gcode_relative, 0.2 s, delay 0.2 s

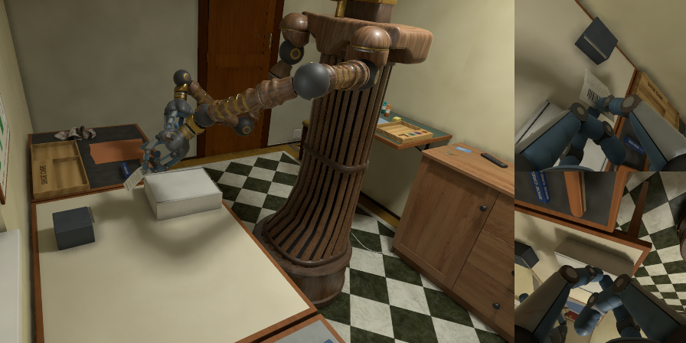R 696 -213 931, 27 45 -85, -82 56 4, 0, tips 0 -7 177, -26 0 114, 0 11 180, -140 0 161. L 905 81 965, 74 -11 -67, 67 -1 74, 0, tips 0 4 175, -26 0 113, 0 -10 179, -139 0 161. Base. Camera 1173 1208 1568, -49 -74 -47, -86 51 9

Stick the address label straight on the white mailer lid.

T1 G91 G1 X11.7 Y1.6 Z-2.3 A0.7 B3.2 C-3.5 S0.0
T2 G91 G1 X-20.0 Y-4.8 Z-0.6 A0.0 B0.8 C-0.3 S0.6
